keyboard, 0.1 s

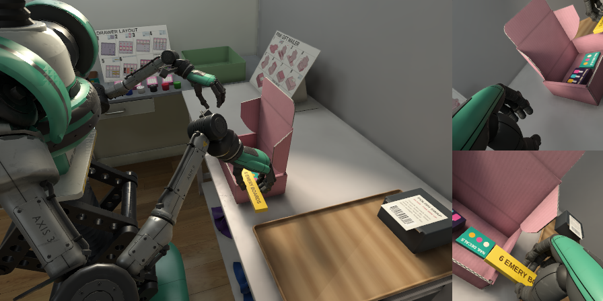R 51 461 487, 1 100 1, 96 -1 28, 26, tips 16 25 124, 20 67 126, 4 66 125, -13 65 122, -28 64 109. L -63 425 878, 27 96 -9, -91 28 30, 34, tips 15 -22 124, 21 -71 125, 4 -72 125, -12 -72 122, -28 -74 110. Base. Camera 1346, -2 59 81, 100 3 0

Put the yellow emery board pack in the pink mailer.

R> a7 w22 x15
